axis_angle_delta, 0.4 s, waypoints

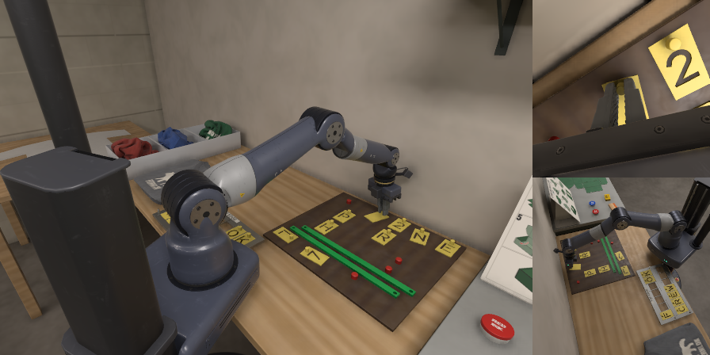R 653 -351 30, 10 -11 -99, -64 -77 2, 11. Base. Camera -352 -372 625, 80 40 -45, 44 -90 -1

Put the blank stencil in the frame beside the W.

position: -1.9 3.1 4.2; rotation: -0.49 -0.86 0.16 0.1; gripper: 0.7
base: 0.0 0.0 0.0
